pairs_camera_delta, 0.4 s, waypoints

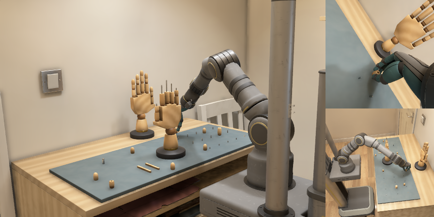R 54 86 1596, 2 98 22, -85 -9 51, 8, tips 13 27 104, 20 47 106, 5 49 105. Base. Camera 474, -3 -98 -21

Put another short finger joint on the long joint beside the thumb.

position x=-15 y=-127 z=-84 rotation rx=+0.4 ry=+6.3 rz=+1.3 grip=-8 thumb thumb_x=+1 thumb_y=+7 thumb_z=-2 index index_x=-1 index_y=-4 index_z=-1 middle middle_x=+0 middle_y=-4 middle_z=-2 | base forward=+0 left=+0 turn_left=+0.0
